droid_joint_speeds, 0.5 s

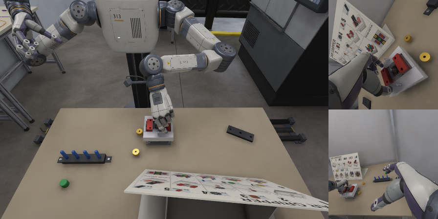R joints 28 55 19 139 -100 87 -101, 426 -239 318, 26 74 -62, 96 -27 8, 96, tips 15 -12 123, 24 105 124, 6 106 125, -10 40 67, -22 39 60. L joints 74 36 -76 108 37 -99 56, 580 170 86, 0 34 -94, -100 1 0, 42, tips 15 -7 124, 15 -85 125, 6 -44 74, -10 -41 63, -22 -39 57. Torso joints 626. Camera 980 152 607, -67 2 -74, 2 100 1

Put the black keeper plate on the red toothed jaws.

[0.00, 0.00, 0.00, 0.00, 0.00, 0.00, 0.00, 0.00, 0.000, 0.000, 0.000, 0.000, 0.000, 0.000, 0.000, 0.000, 0.000, 0.000, 0.000, 0.000, 0.000, 0.000, 0.000, 0.01, 0.00, 0.01, 0.00, 0.01, -0.01, -0.01, 0.56, 0.000, 0.002, 0.000, 0.002, -0.006, 0.000, 0.000, 0.000, 0.009, 0.000, 0.000, 0.006, 0.001, 0.000, 0.003, 0.000]
